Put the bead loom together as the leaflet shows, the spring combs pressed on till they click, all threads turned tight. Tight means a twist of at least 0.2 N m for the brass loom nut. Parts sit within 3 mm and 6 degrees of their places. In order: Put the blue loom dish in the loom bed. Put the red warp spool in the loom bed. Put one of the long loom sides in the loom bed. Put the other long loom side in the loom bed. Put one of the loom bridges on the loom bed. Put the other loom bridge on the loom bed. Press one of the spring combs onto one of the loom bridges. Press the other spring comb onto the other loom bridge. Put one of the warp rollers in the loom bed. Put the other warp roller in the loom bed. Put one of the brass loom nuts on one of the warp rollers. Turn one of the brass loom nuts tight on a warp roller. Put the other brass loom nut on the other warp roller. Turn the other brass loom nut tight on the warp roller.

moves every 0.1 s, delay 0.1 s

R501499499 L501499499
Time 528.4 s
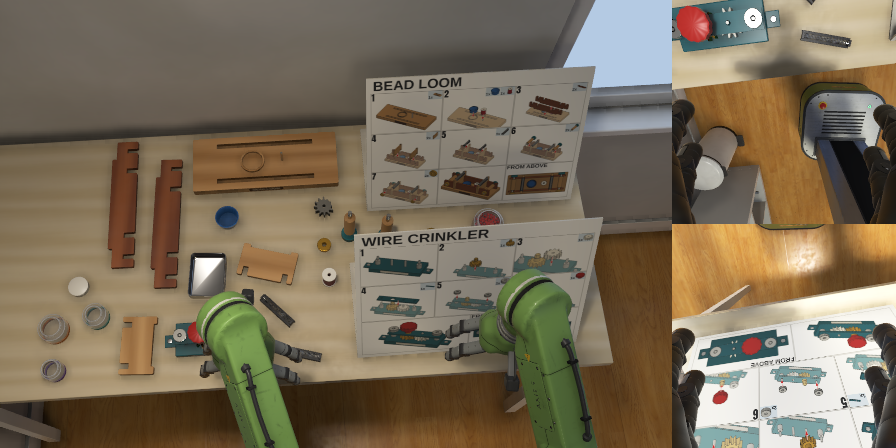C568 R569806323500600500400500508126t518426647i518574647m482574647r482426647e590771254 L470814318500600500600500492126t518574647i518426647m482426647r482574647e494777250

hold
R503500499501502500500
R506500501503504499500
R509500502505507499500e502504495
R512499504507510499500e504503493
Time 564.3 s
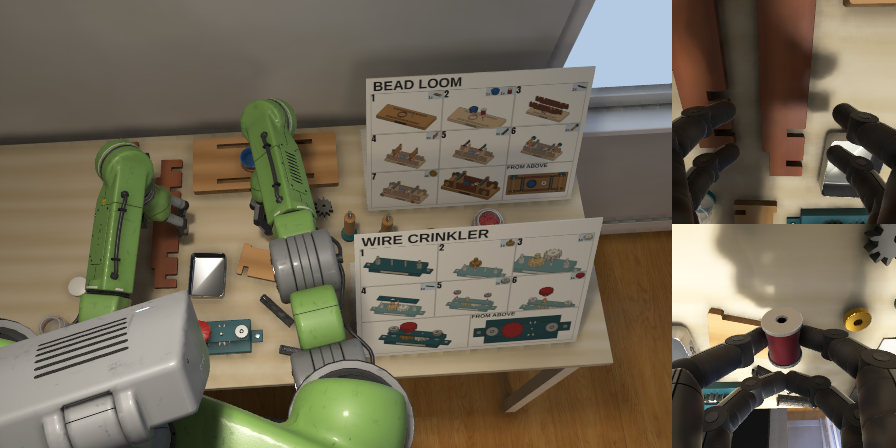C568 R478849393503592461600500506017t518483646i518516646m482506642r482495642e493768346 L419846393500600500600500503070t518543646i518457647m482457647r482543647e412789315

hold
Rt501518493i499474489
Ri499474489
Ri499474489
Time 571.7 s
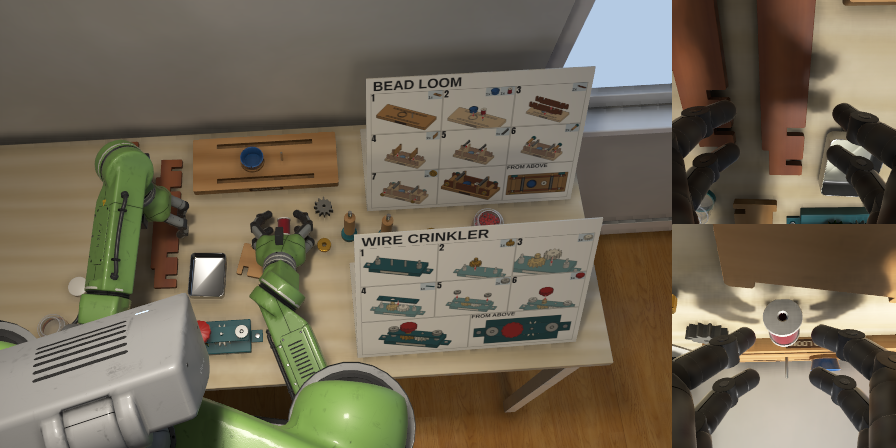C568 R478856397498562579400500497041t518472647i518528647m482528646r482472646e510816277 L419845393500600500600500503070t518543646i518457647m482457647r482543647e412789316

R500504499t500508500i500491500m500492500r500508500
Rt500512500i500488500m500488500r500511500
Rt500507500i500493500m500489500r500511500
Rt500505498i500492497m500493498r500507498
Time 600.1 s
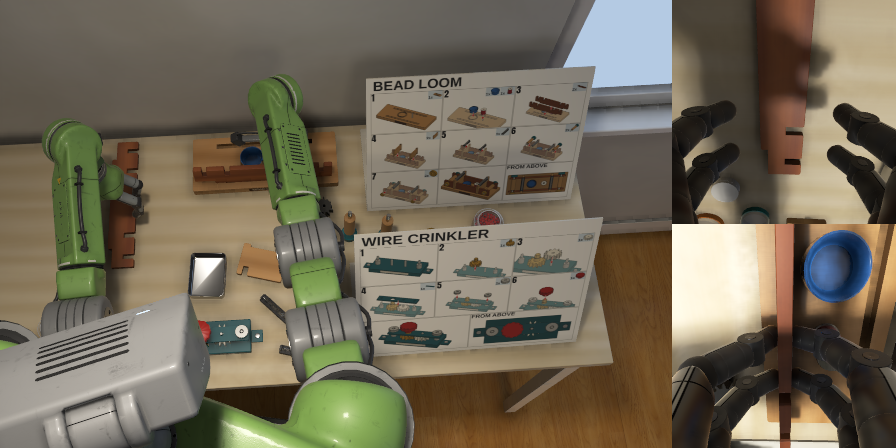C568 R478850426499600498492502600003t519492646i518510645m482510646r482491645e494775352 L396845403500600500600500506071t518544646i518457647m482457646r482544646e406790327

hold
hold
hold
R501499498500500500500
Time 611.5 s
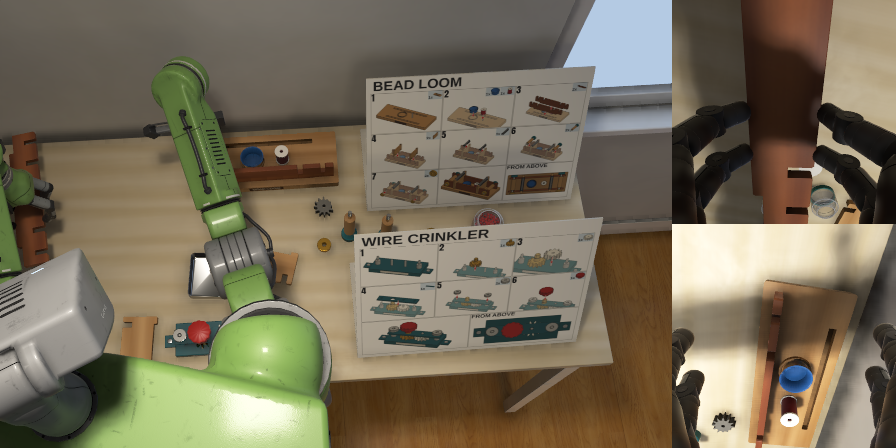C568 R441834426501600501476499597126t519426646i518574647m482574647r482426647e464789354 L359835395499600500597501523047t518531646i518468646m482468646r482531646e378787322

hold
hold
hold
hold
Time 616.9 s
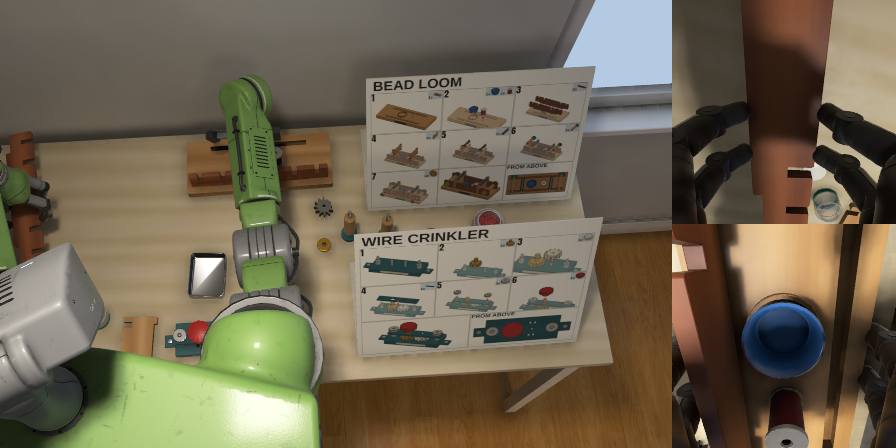C568 R462861433500600500491500600114t519435648i518565648m482565648r482435648e475793356 L357836396500600500597500523047t518531646i518468646m482468646r482531646e378787322

R474500491
R475500491500498501500
R476500491500497501500
R476500491500497500500
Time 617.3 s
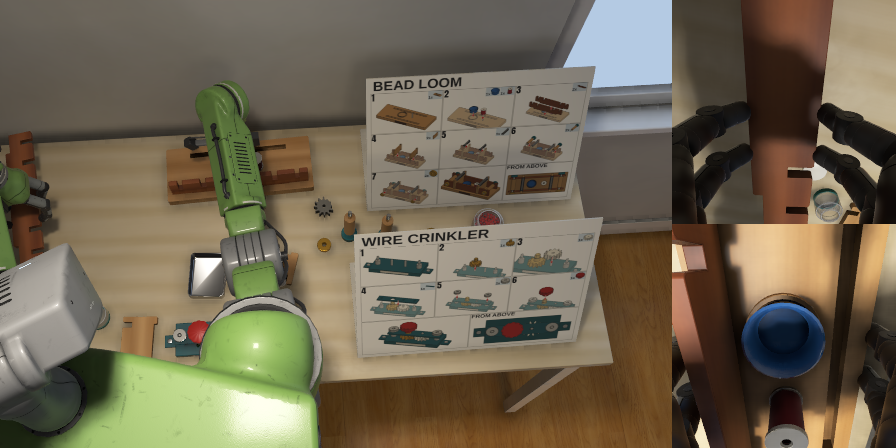C568 R452861430500600500488500599114t519435648i518565648m482565648r482435648e470794354 L357836396500600500597500523047t518531646i518468646m482468646r482531646e378787322

R475500490500497500500
R475499490500497500500
R475499490500497500500
R476500491500497500500
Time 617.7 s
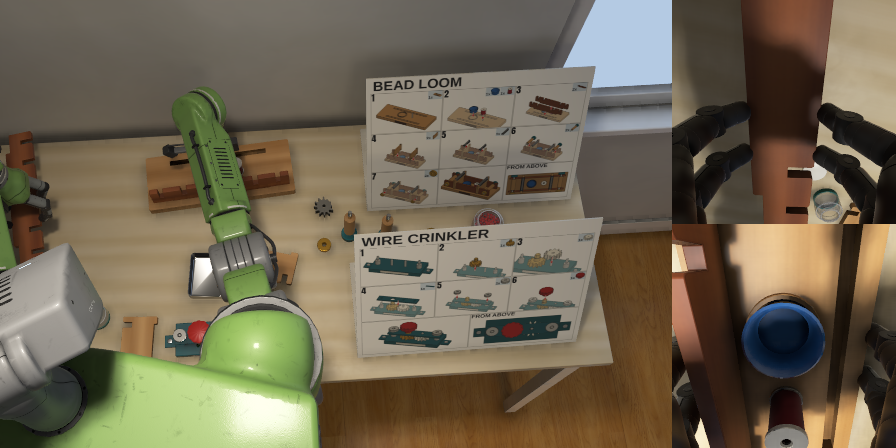C568 R442861426500600500484500599114t519435648i518565648m482565648r482435648e466794353 L357836396500600500597500523047t518531646i518468646m482468646r482531646e377787322

R476500491500497501500
R476499491500497501500
R476499491
R476499491500498500500
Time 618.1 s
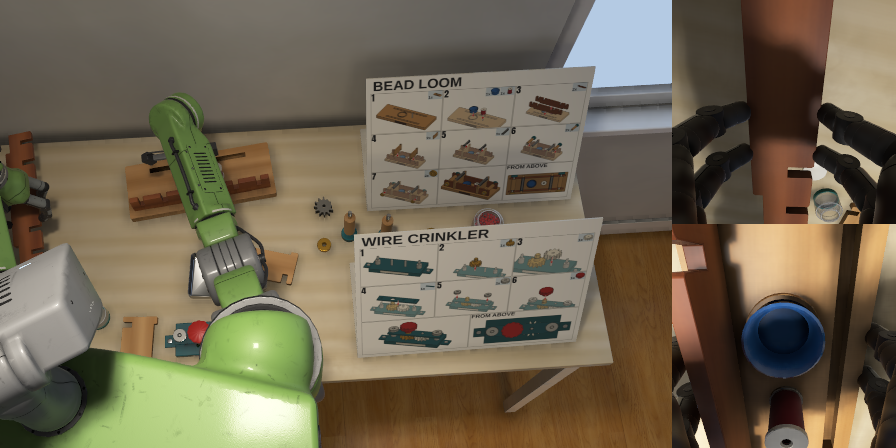C568 R432861423500600500480500598114t519435648i518565648m482565648r482435648e462793352 L357836396500600500597500523047t518531646i518468646m482468646r482531646e377787322

R476499491500497500500
R478499492500497500500t500516502i500475503m500475503r500524503
R486499494t500505501i500492502m500492502r500508502
Rt500499500i500501500m500501500r500499500
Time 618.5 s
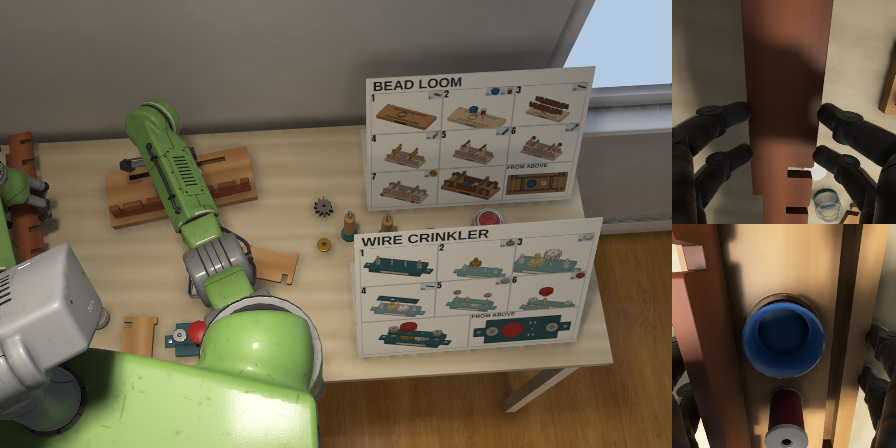C568 R423861420500600500477500597115t519434648i518565648m482566648r482435648e458792351 L357836396500600500597500523047t518531646i518468646m482468646r482531646e377787322

Rt500499500i500501500m500501500r500499500
Rt500499500i500501500m500501500r500499500
Rt500498501i500501501m500501501r500498501
Rt500494500i500503500m500502500r500497500
Ri500504499m500503499r500496499
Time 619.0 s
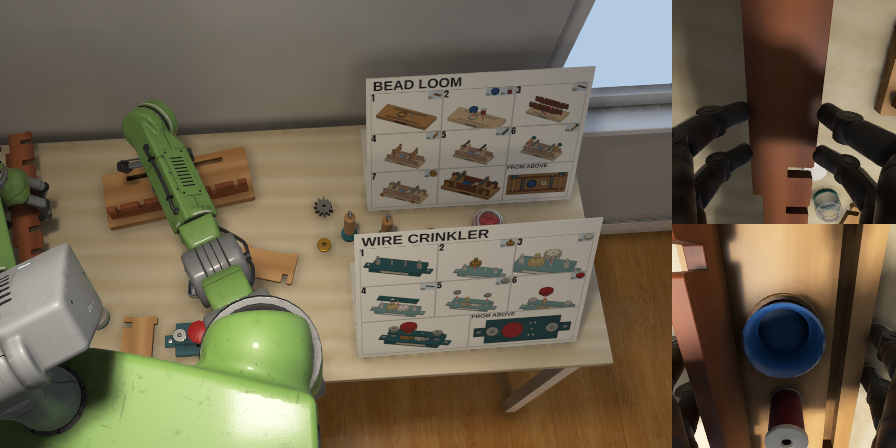C568 R423861420500600500477500597122t519431648i518569648m482569648r482431648e458792351 L357836396500600500597500523047t518531646i518468646m482468646r482531646e377787322

Ri500504499m500504499r500497499
Rt500499499r500497499
Rm500502499
Rm500501499r500498499
hold
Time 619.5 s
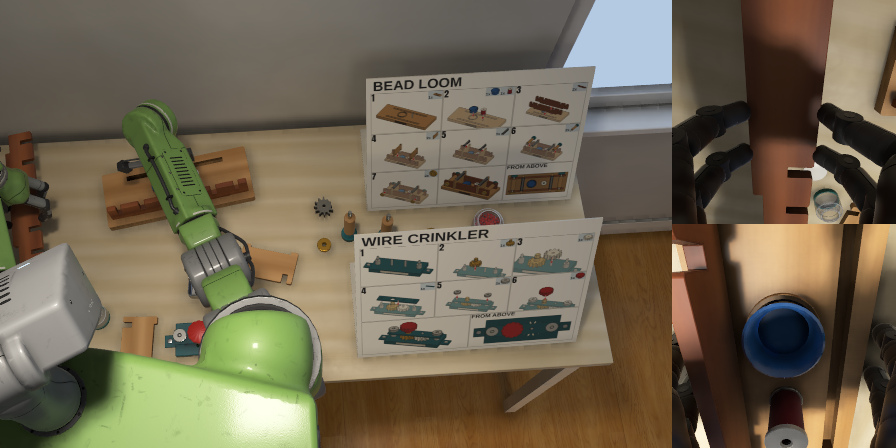C568 R423861420500600500477500597126t519426647i518573647m482573647r482427647e458792351 L357836396500600500597500523047t518531646i518468646m482468646r482531646e377787322

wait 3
Ri500501500
hold
hold
R501487499e501501500 L513498500500502496500
R502474499501499501500t500503500i500497500m500497500r500503500e501502500 L527497502500505492500
R503464499502497502500t500509500i500491500m500491500r500509500e503502497 L541496503501507488500
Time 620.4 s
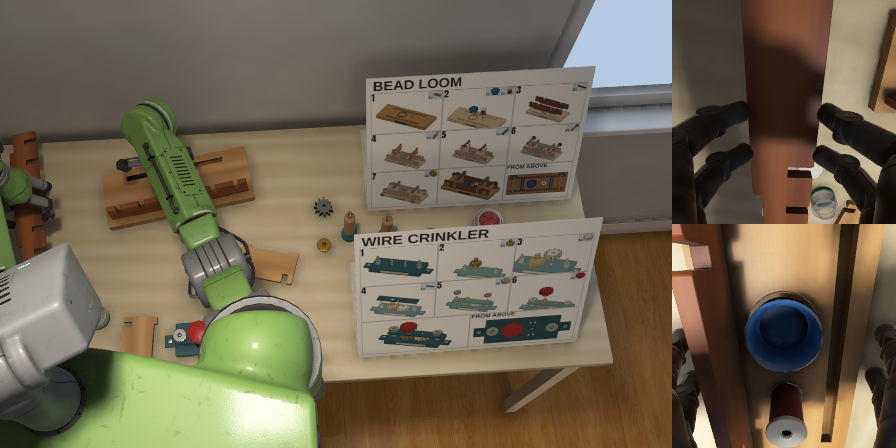C568 R423856420500600501477499597126t519427647i518573647m482573646r482427647e458793351 L362836396505600500598495520047t518531646i518468646m482468646r482531646e378786322

R506461498503494504500t500512500i500489499m500488500r500512500e507504495 L549496504501509486500
R511465497507487508500t500510500i500490499m500488500r500511500 L553495504501510484500
R517472496512480513500t500507500i500490500m500488500r500511500 L554496504500510484500
R520477495514476515500t500505500i500488500m500488500r500511500 L554495505500509484500
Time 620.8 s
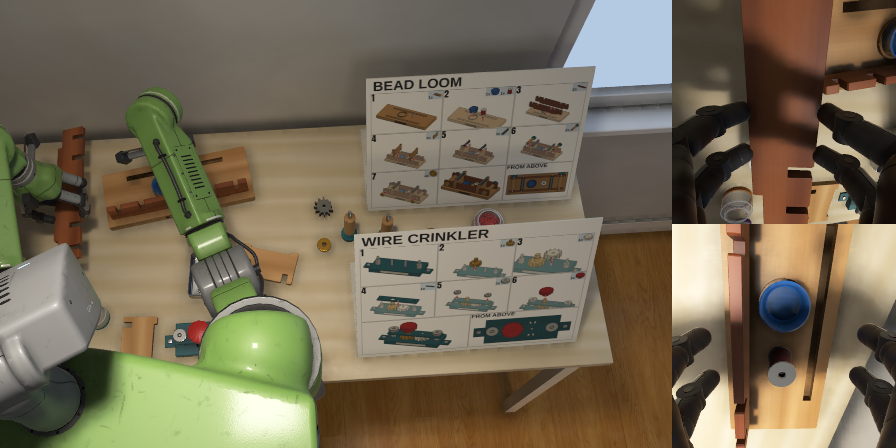C568 R426842420488599510461486591103t519441647i518560647m482557647r482442647e464799345 L383834398525597498596475507047t518531646i518468646m482468646r482531646e380784323

R521479496515475516500t500505500i500488500m500488500r500511500 L554495505500509483500
R520481497515474516500t500506500i500489500m500488500r500511500 L554496505501510483500
R520482497515474516500t500507500i500488500m500488500r500512500e515508489 L553497506501510483500e506503513
R519482497515475516500t500508500i500488500m500488500r500512500e523509487 L553497506501510483500e507504514
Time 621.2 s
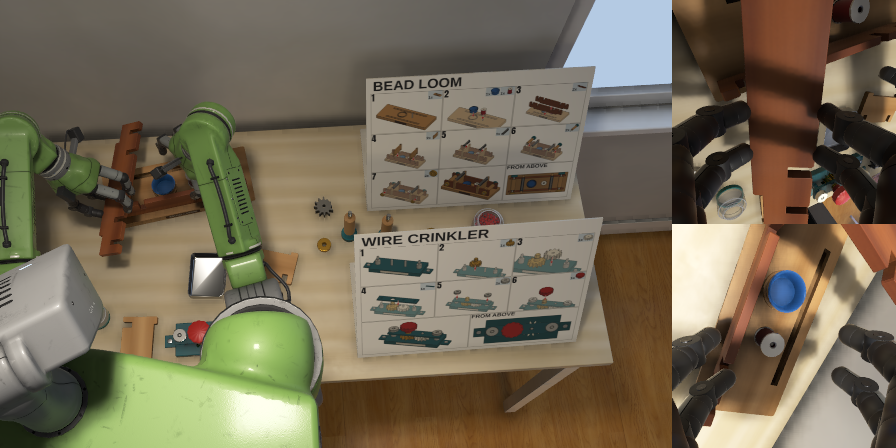C568 R434834419461590521438458566081t519448647i518545647m482542647r482456647e475805336 L406833400546589493589454495047t518531646i518468646m482468646r482531646e383783328

R520482497515475516500t500509500i500488500m500488500r500512500e521507490 L552496505501509484500e507503515
R520482497515475516500t500509500i500488500m500488500r500512500e520505496 L545497504501508486500
R519481498515475516500t500509500i500488500m500488500r500512500e518502502 L535497503500506489500
R516484498513478514500t500511500i500488500m500495500r500511500 L520498501500503493500
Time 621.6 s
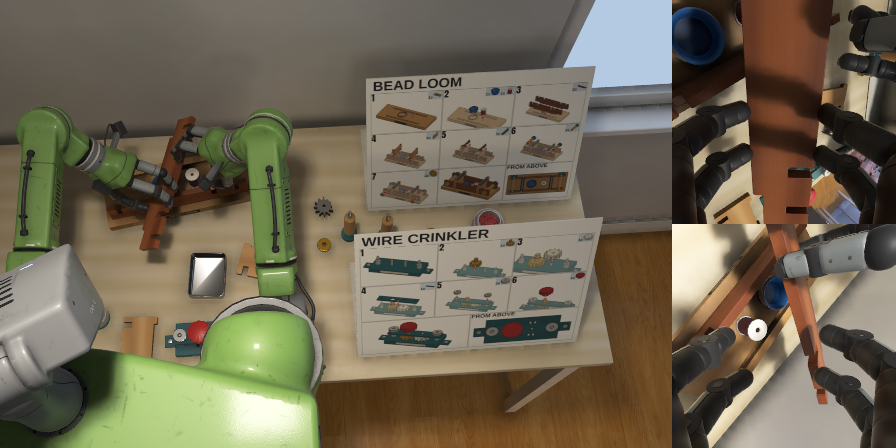C568 R441826418435573521434432531055t519460647i518530647m482528647r482470647e483808333 L424832402561578487577438485047t518531646i518468646m482468646r482531646e386784333

R513487498511483511500t500512500i500495500m500495500r500506500
R507492498506490506500t500512500i500495500m500496500r500504500
Rt500502499i500496499m500496499r500504499
R499499499t500507498i500486496m500486496r500514496
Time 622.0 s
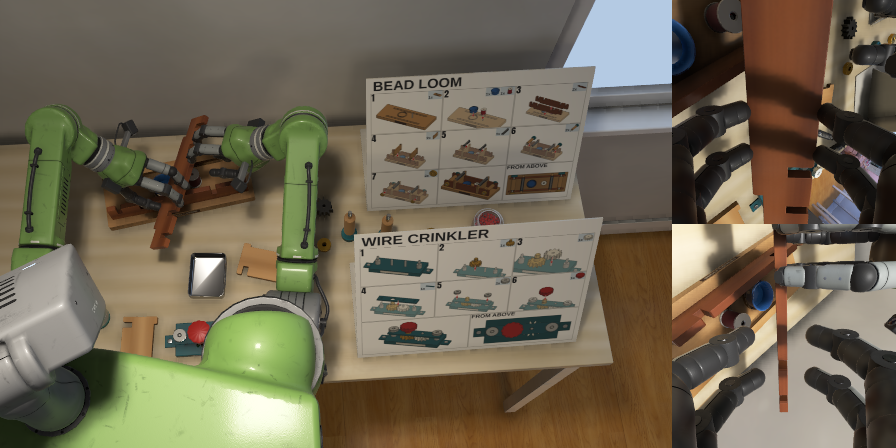C568 R444822418425564516437423513034t519473647i518522647m482523647r482478647e487807335 L426831402563577487575436484047t518531646i518468646m482468646r482531646e386784333

Rt500505500i500499500m500499500r500501500
Rt500507499i500493498m500493498r500507498
Rt500499501i500506502m500506502r500494502
Rt500500501 L499499500
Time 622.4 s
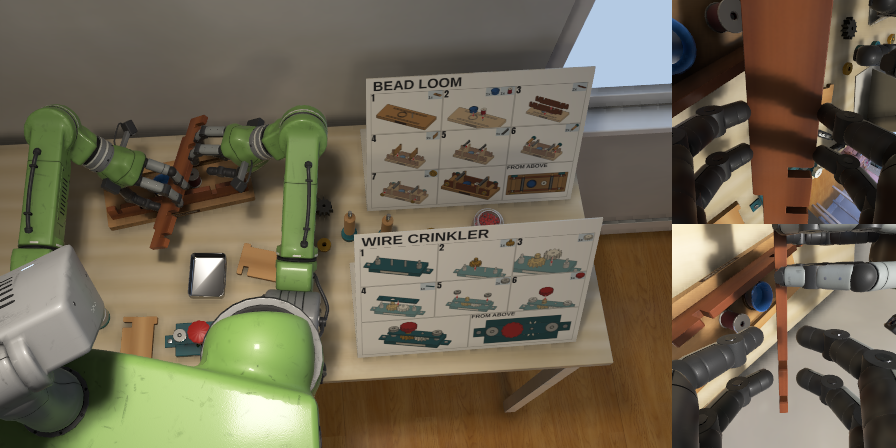C568 R444822418425564516437423513022t519478646i518516645m482516645r482484645e486807335 L426831402563577487575436484047t518531646i518468646m482468646r482531646e386784333

R499500499t500500501
hold
L499499499
hold
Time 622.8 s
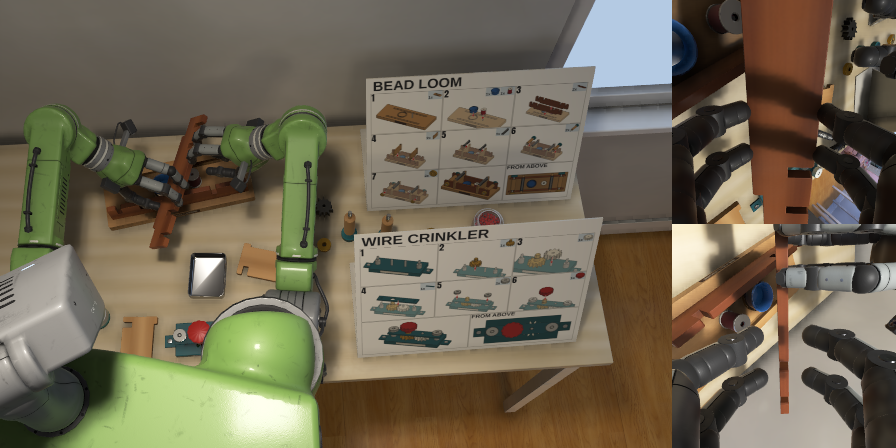C568 R444823418425564516437423513028t519478647i518522647m482522647r482479647e486807335 L426831403563577487575436484047t518531646i518468646m482468646r482531646e386784333

hold
R495503500
R491507501499500499500
R488509501
R488509501499500499500
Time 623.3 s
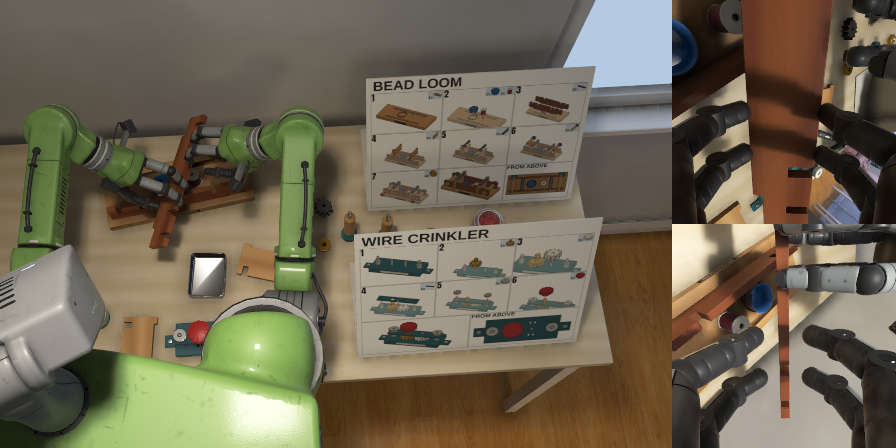C568 R442825418425565515437424514028t519478647i518522647m482522647r482479647e485807335 L426831403563577487575436484047t518531646i518468646m482468646r482531646e386784333

R488509501
R489509501
R490508500
R492506500
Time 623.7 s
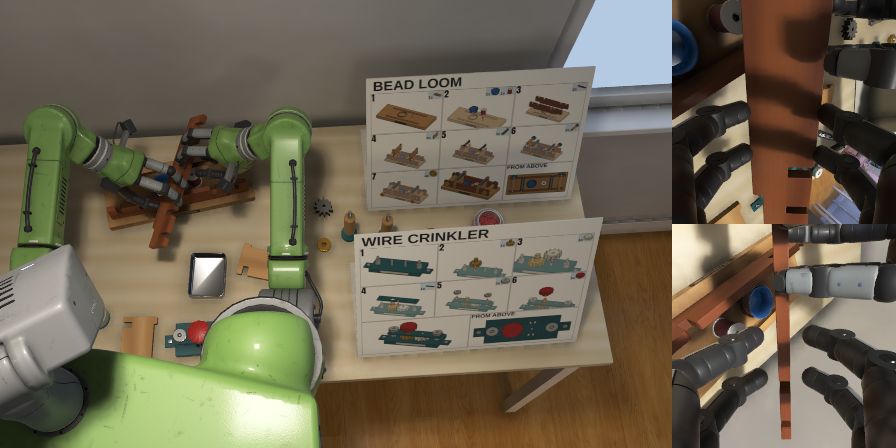C568 R437829419426565514436424514028t519478647i518522647m482522647r482479647e484808335 L426831403563577487575436484047t518531646i518468646m482468646r482531646e386784333

hold
hold
R500499499
Rt500506500i500495500m500495500r500505500
hold
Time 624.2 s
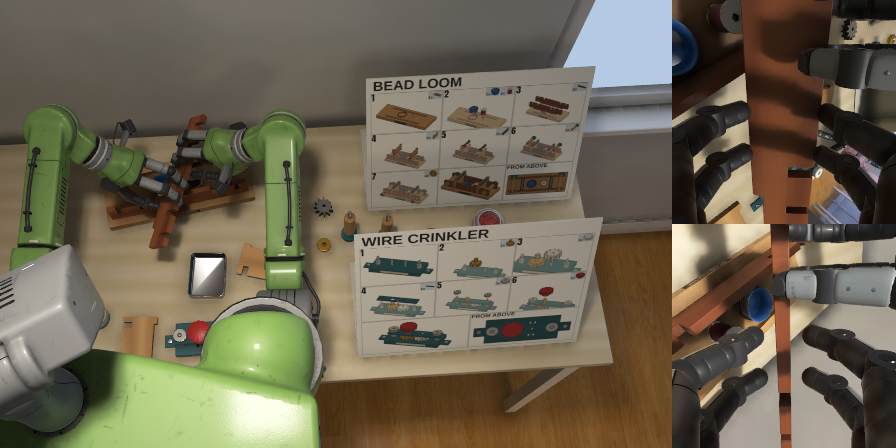C568 R435830420426565515436424514027t519478647i518522647m482522647r482479647e483808335 L426831403563577487575436484047t518531646i518468646m482468646r482531646e386784333

Rt500506500i500495500m500495500r500506500
Rt500506500i500495500m500495500r500506500
Rt500505500i500495500m500495500r500506500
Rt500506500i500495500m500495500r500506500
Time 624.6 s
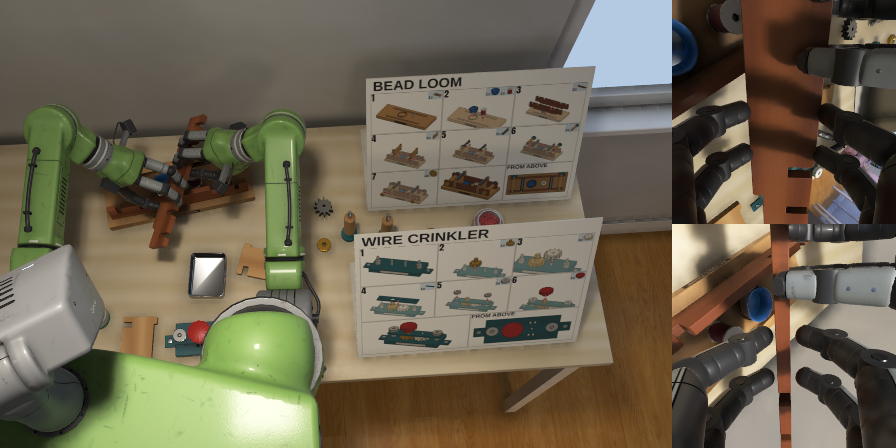C568 R435830420426565515436424514012t519487647i518515647m482515647r482486647e483808335 L426831403563577487575436484047t518531646i518468646m482468646r482531646e386784333

Rt500506500i500494500m500495500r500506500
Rt500500499i500494500m500497500r500506500
Rt500508496i500489495m500489495r500511495
Rt500521488i500471483m500471483r500528483
Rt500532480i500458469m500458469r500542468
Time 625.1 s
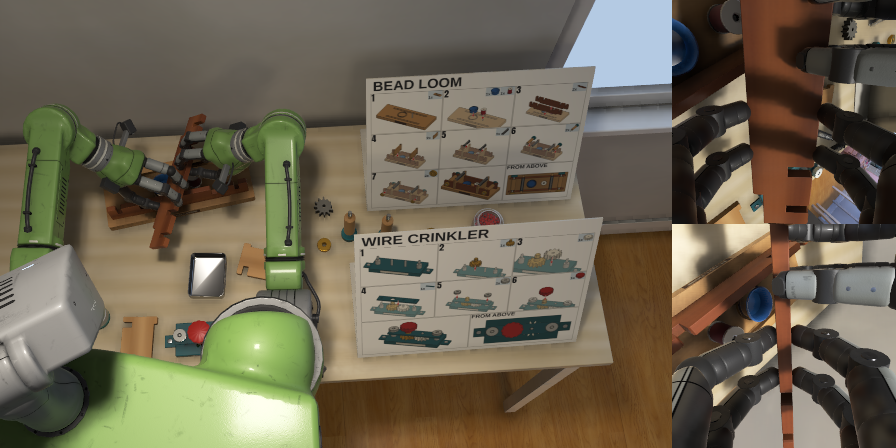C568 R435830420426565515436424514004t519491646i518510646m482511646r482491646e483808335 L426831403563577487575436484047t518531646i518468646m482468646r482531646e386784333

Rt500533477i500456465m500456466r500544464
Rt500533478
Rr500543466
Rt500532479
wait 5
R500498499
hold
hold
hold
Lt500493499i500511498m500511498r500490498
Lt500499500i500501500m500501500r500499500
Lt500501500i500499500m500499500r500501500
Lt500501500i500499500m500499500r500501500
Lt500502500i500498500m500498500r500502500
Lt500502500i500497500m500498500r500502500
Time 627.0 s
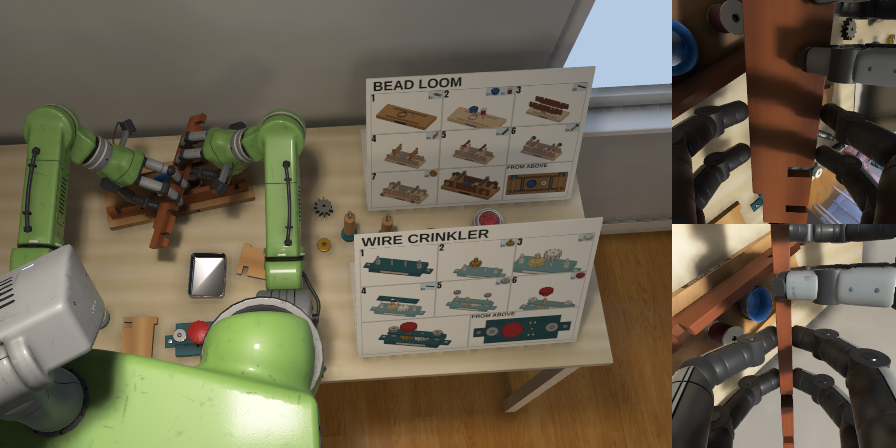C568 R435830420426565515436424514003t519491646i518510646m482511646r482492646e483808335 L426831403563577487575436484052t518534646i518466646m482466646r482534646e386784333

Lt500509500i500492500m500492500r500508500
Lt500508500
hold
hold
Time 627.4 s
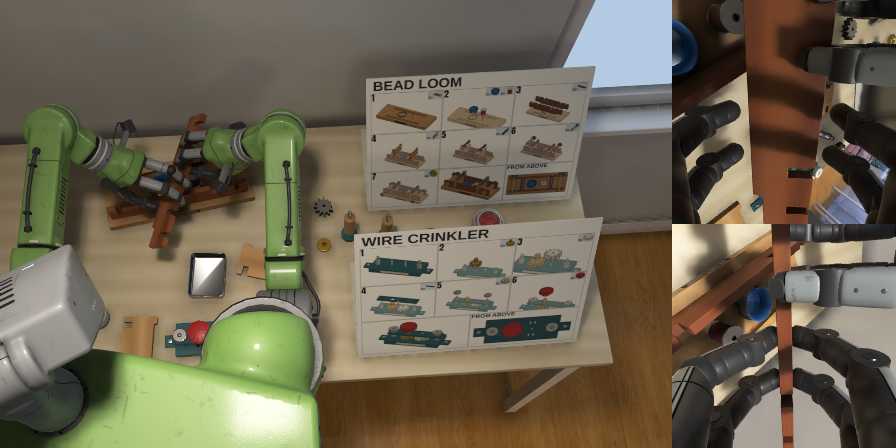C568 R435830420426565515436424514003t519492646i518510646m482511646r482492646e483808335 L426831403563577487575436484068t518542646i518458646m482458646r482541646e386784333

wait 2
L494492500
L488484501
L484480502r500501500
L484482501r500501501
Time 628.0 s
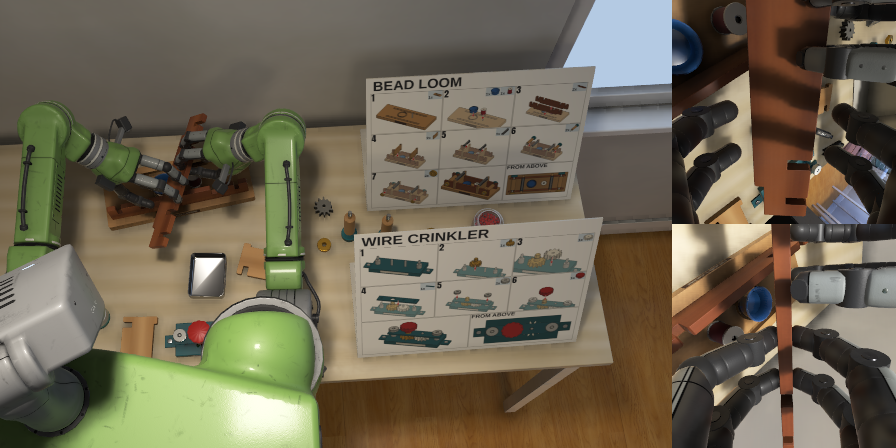C568 R435830420426565515436424514003t519492646i518510646m482511646r482492646e483808335 L423827403563577487575436484069t518543646i518458646m482458646r482541646e385781334

L482485500501500503500
L479491498501500507500
L470498496503500514500
L461505493504501520500
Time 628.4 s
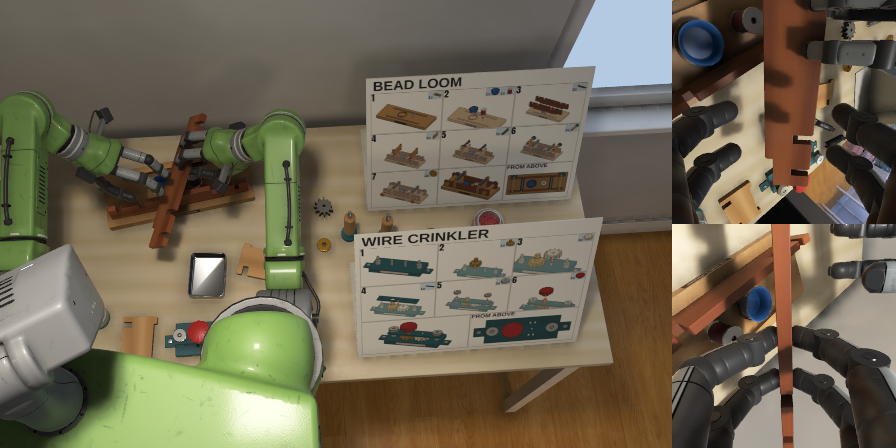C568 R435830420426565515436424514003t519492646i518510646m482511646r482492646e483808335 L414823404558581488579441484069t518543646i518458646m482458646r482543647e383778333

L456509490505501524500
L454510490505500525500
Re500498501 L454511490505500526500e502514487
Rt500531479i500456464e500497501 L455511491505500525500e502518488
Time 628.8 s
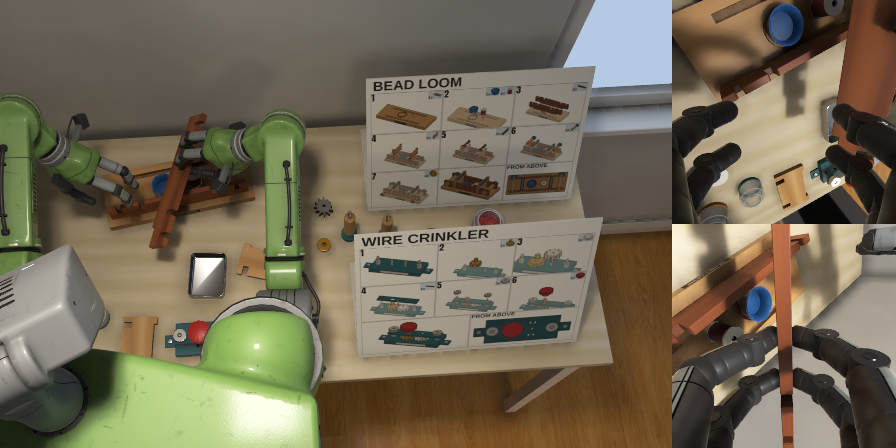C568 R435830420426565515436424514003t519492646i518510646m482511646r482492646e483807335 L395827401529596495594471480069t518543646i518458646m482458646r482542647e383781327

Re500497501 L462509492504500522500e502517489
R499498499501499500500 L472507492503501517500t500502500i500497500m500497500r500503500
R494493498504494496500 L490505484502508510500t500508500i500491500m500492500r500508500
R486486498508487492500 L506505474501515504500t500513500i500486500m500486500r500513500
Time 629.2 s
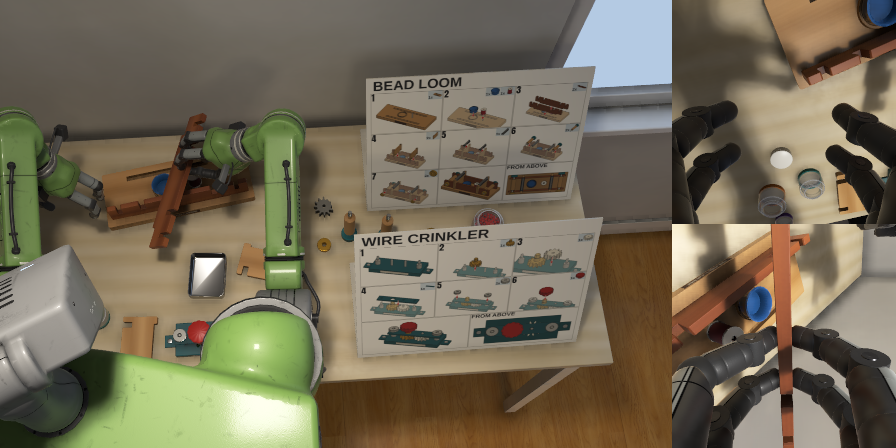C568 R435830419426566514436425513003t519491646i518510646m482511646r482492646e483806336 L381830398502600500598498478072t518544646i518456646m482456646r482544647e384787321

R479479498511481489500 L517504463500523501500t500516500i500483500m500483500r500516500
R475476498513477486500 L521504456499528500500t500516500i500483500m500482500r500518499
R474474498515476485500 L524504452499531500500t500514501i500483500m500483500r500518500
R473474498515475485500 L524505452499531500500t500509501
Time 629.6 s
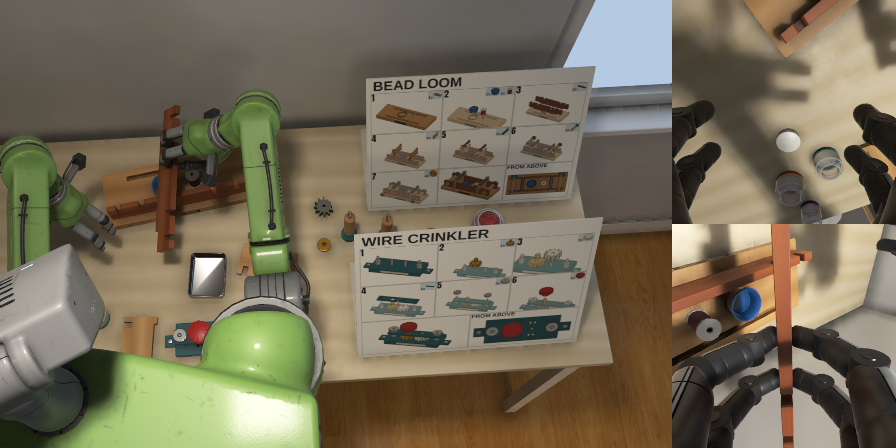C568 R426822419435576507424437481003t519491646i518510646m482511646r482492646e476800344 L387832383500600501585500447113t518564647i518436647m482435647r482564647e386791305

R473475497514475486500 L525505452499531500500t500508500r500505500
R473475498513474486500 L525505452499531499500t500504499
R475479498512474486500 L525505452499531499500t500501499
R478484500511473487500 L524506451499531500500
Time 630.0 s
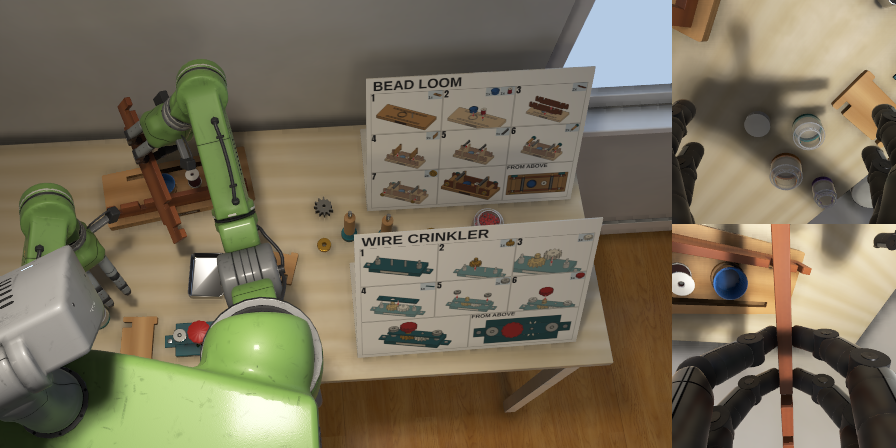C568 R416812418450587502428460443003t519491646i518510646m482511646r482492646e466791352 L397834363500600501554501416126t518573647i518427647m482427647r482573647e384793287

R485498503510472487500 L524506452499531500500
R492512506510472487500 L524507453499530499500
R497523508509472488500 L521512460498525499500
R500528509508471488500 L515518470499519500500
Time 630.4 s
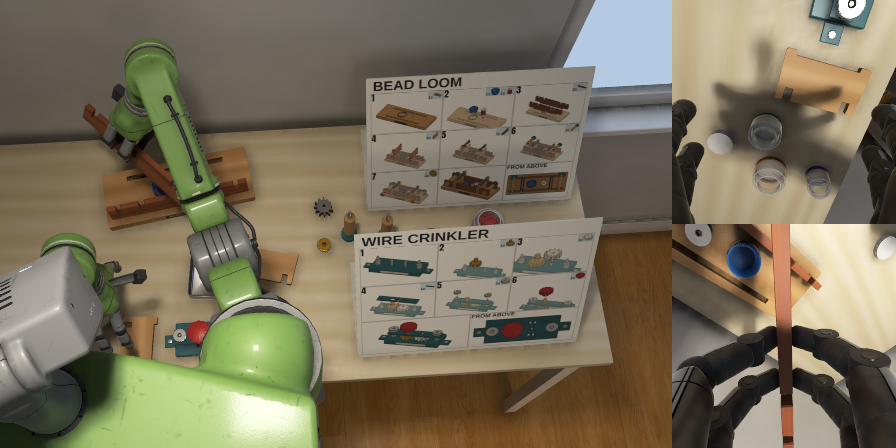C568 R410814420468595498452482414003t519491646i518510646m482511646r482492646e458785357 L406836344500600502514502401126t518573646i518427647m482427647r482573647e377793273

R501530510506471488500 L510522483499511500500
R500531510506471488500 L505522493499505499500
R500531509506471489500 L502514498
R501531509506471489500
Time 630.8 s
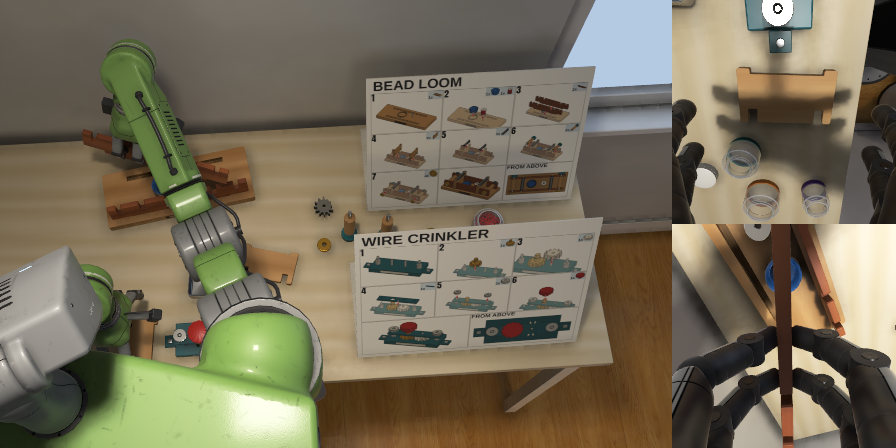C568 R410827424486599496489494401003t519491646i518510646m482511646r482492646e453782360 L409845338500600501501501400126t518573646i518427647m482427647r482573647e374796271

R502532507506475490500e493495502 L501500498e501509502
R502534505505481492500e492494499
R501532502503489496500e496497498
R501525502e498499499
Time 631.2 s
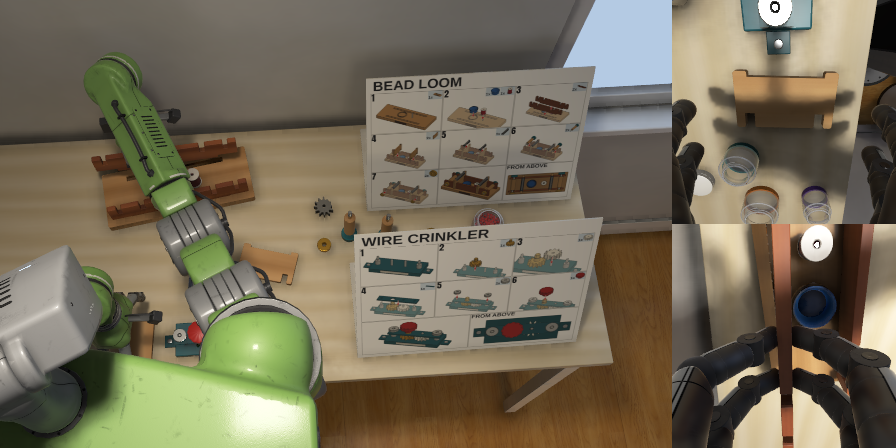C568 R411840427500600498522499402003t519491646i518510646m482511646r482492646e449779361 L409845338500600500501500400126t518573646i518427647m482427647r482573647e374798271

R502516500502500500500
hold
hold
R501499499
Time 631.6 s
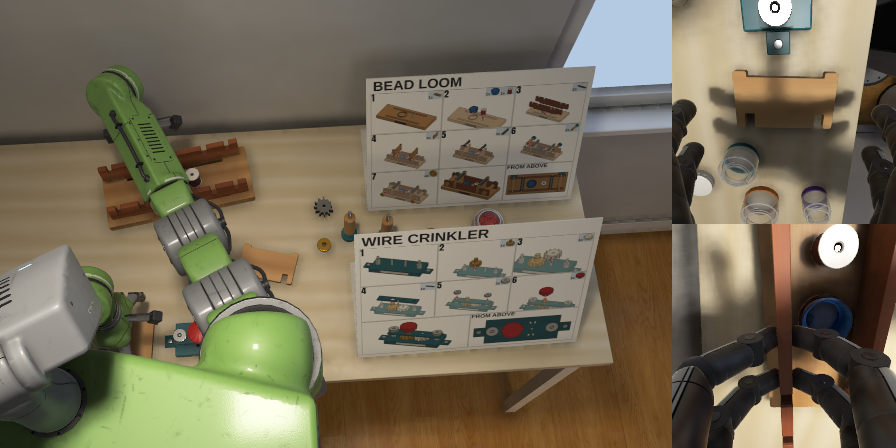C568 R411846428500600500523500403003t519491646i518510646m482511646r482492646e449780360 L409845338500600500501500400126t518573646i518427647m482427647r482573647e374798271

hold
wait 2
R502500499t500531480m500457468r500543465 L502500499
hold
hold
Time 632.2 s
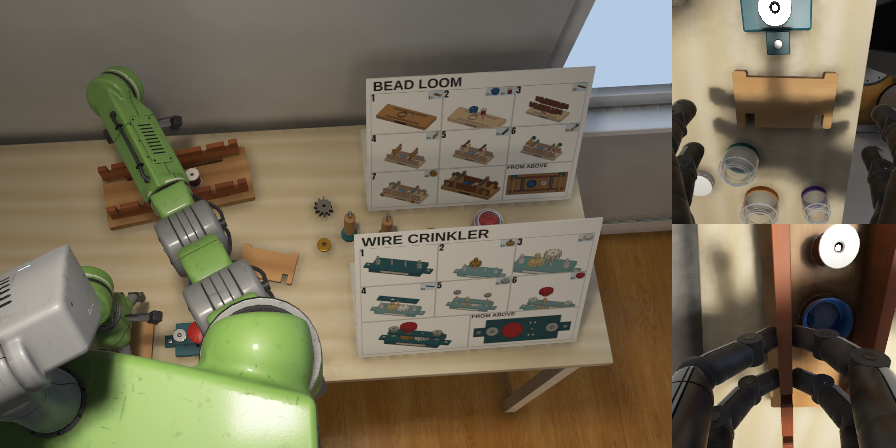C568 R411846428500600500523500403003t519491646i518510646m482511646r482492646e449780360 L409846338500600500501500400126t518573646i518427647m482427647r482573647e374798271

hold
R501500499
R501502500499501499500
R501504500499501498500
R501504500
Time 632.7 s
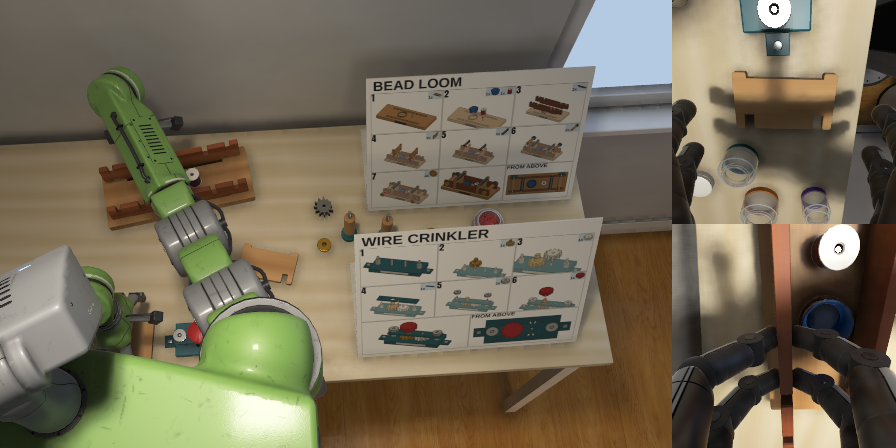C568 R411847428501600499522499403003t519491646i518510646m482511646r482492646e449778362 L410845338500600500501500400126t518573646i518427647m482427647r482573647e374798271

R501505499
R501503499
R501503499
R501504498
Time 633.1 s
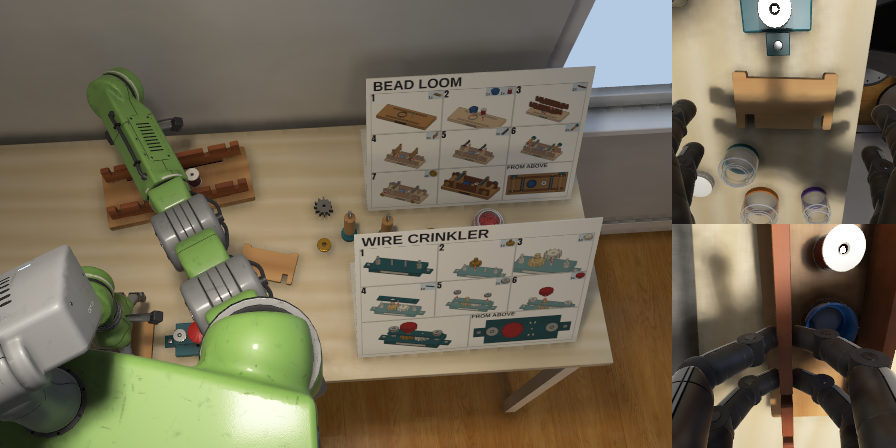C568 R411849428501600499522499402003t519491646i518510646m482511646r482492646e448778362 L410846338500600500501500400126t518573646i518427647m482427647r482573647e374798271

R501504499
R501505499
R501503499
hold
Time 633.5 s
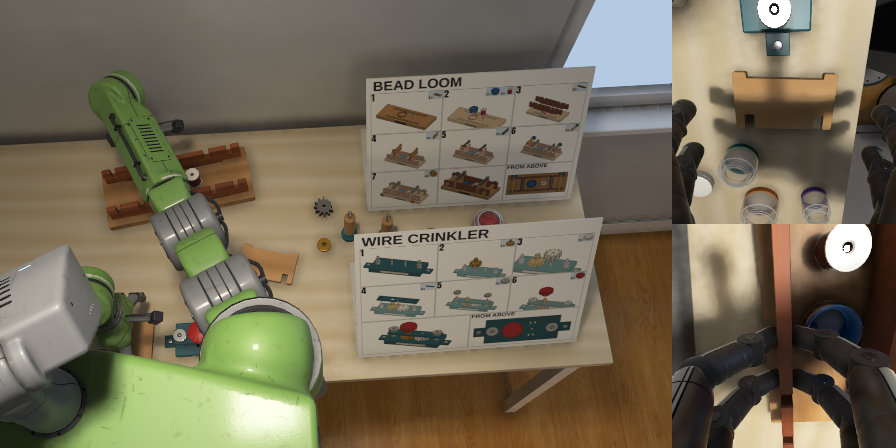C568 R411851428502600499522499403003t519491646i518510646m482511646r482492646e448777362 L410846338500600500501500400126t518573646i518427647m482427647r482573647e374798271

hold
Rt500531481i500455463
hold
Rt500517492i500473485m500475487r500525486
Rt500500499i500499500m500499500r500501500
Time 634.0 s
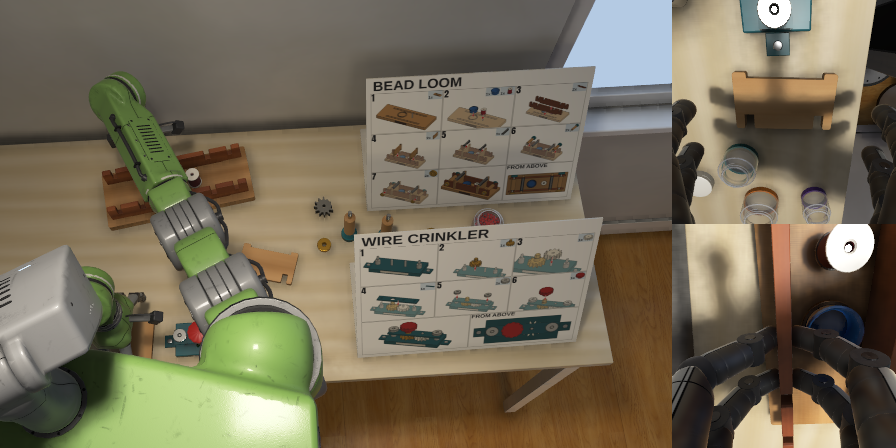C568 R411851428501600499522499402004t519491646i518510646m482511646r482491646e448777362 L410846338500600500501500400126t518573646i518427647m482427647r482573647e374798271

Rt500499500i500501500m500501500r500499500
Rt500499500i500501500m500501500
R501500499t500499499i500501499m500501499r500499499
Rt500498499i500502499m500502499r500498499
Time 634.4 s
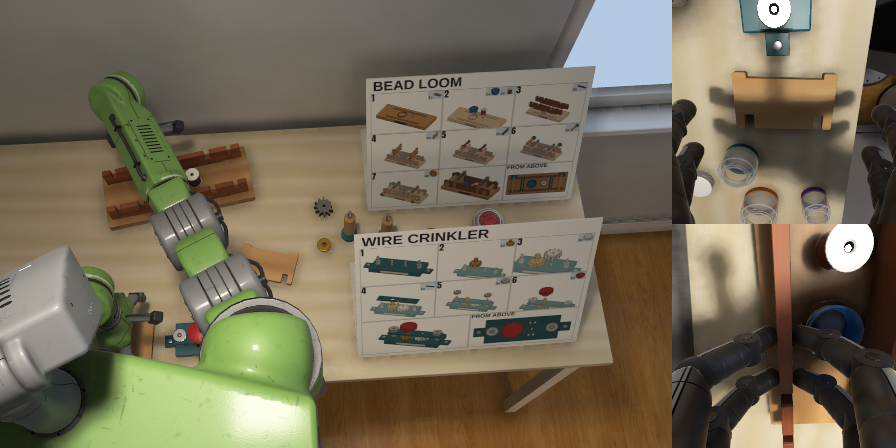C568 R411851428502600499522499402009t519488646i518513647m482513646r482489646e448777362 L410846338500600500501500400126t518573646i518427647m482427647r482573647e374798271

Rt500494500i500505500m500506500r500493500
Ri500505500r500493500
Rm500503501
Ri500501500r500498500
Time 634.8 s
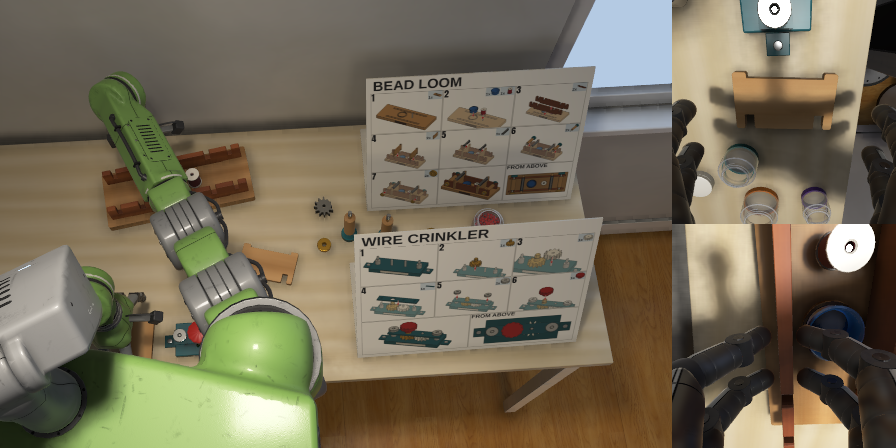C568 R411852428502600499522499402019t519483646i518518646m482519646r482482646e448777362 L410846338500600500501500400126t518573646i518427647m482427647r482573647e374798271

hold
Rm500499500
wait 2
R501488499 L500509499
R501477499 L500520499
R501470498 L500526499
R501470498 L500525499500500501500
